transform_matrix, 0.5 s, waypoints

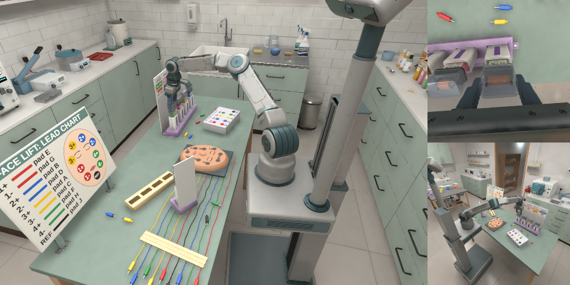R 590 -428 188, 17 -3 -99, 16 99 0, 56. Base. Camera 217 810 831, 9 -81 -58, -99 -11 -1
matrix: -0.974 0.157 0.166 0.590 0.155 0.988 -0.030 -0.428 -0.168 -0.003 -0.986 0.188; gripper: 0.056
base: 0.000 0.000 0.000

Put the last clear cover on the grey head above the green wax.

matrix: -0.974 0.157 0.165 0.590 0.154 0.988 -0.030 -0.428 -0.168 -0.004 -0.986 0.180; gripper: 0.046
